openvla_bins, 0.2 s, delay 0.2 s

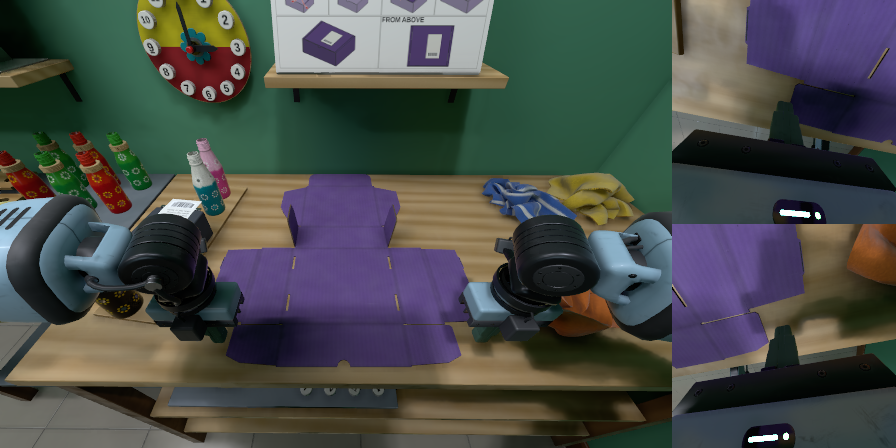R 247 187 440, 0 73 69, 100 0 0, 0. L -199 187 439, -1 73 68, 100 0 1, 0. Base. Head 0 43. Camera 1251, 0 -73 -68

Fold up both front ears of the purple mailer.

121 136 135 128 128 128 1 125 136 135 128 128 128 1 128 128 128 128 128
